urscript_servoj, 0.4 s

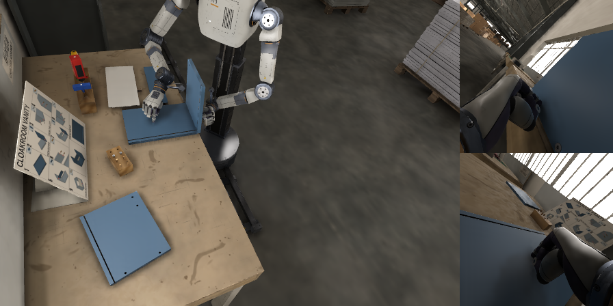R joints 21 28 -51 99 -13 -49 57, 573 -90 876, 37 7 -93, 91 16 38, 0, tips 21 44 80, 17 51 125, 6 44 75, -10 41 66, -23 39 60. L joints 13 18 -85 74 -86 -97 -160, 429 75 868, 91 -39 9, -35 -88 -31, 0, tips 21 -44 80, 17 -49 125, 6 -44 75, -10 -40 66, -22 -39 60. Torso joints 810. Base. Camera 1385 538 1888, -63 -16 -76, -43 89 16
servoj([0.3630, 0.4858, -0.8946, 1.7352, -0.2212, -0.8546, 0.9942]) # right
rq_move(255) # right
set_thumb([0.021, 0.044, 0.080]) # right
set_index([0.017, 0.051, 0.125]) # right
set_middle([0.006, 0.044, 0.075]) # right
set_ring([-0.010, 0.041, 0.066]) # right
set_little([-0.023, 0.039, 0.060]) # right
servoj([0.2323, 0.3225, -1.4843, 1.2876, -1.5007, -1.6882, -2.7906]) # left
rq_move(255) # left
set_thumb([0.021, -0.044, 0.080]) # left
set_index([0.017, -0.049, 0.125]) # left
set_middle([0.006, -0.044, 0.075]) # left
set_ring([-0.010, -0.040, 0.066]) # left
set_little([-0.022, -0.039, 0.060]) # left
set_torso([0.810])
set_base([0.000, 0.000, 0.0000])

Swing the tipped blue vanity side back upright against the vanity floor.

servoj([0.3681, 0.4906, -0.8929, 1.7185, -0.2083, -0.8424, 0.9904]) # right
set_thumb([0.022, 0.045, 0.081]) # right
set_index([0.017, 0.052, 0.125]) # right
set_middle([0.006, 0.043, 0.075]) # right
set_ring([-0.010, 0.040, 0.067]) # right
servoj([0.2407, 0.3108, -1.4799, 1.2796, -1.4966, -1.6784, -2.7948]) # left
set_index([0.016, -0.049, 0.125]) # left
set_middle([0.006, -0.043, 0.075]) # left
set_little([-0.022, -0.039, 0.059]) # left
set_base([0.000, 0.000, -0.0001])
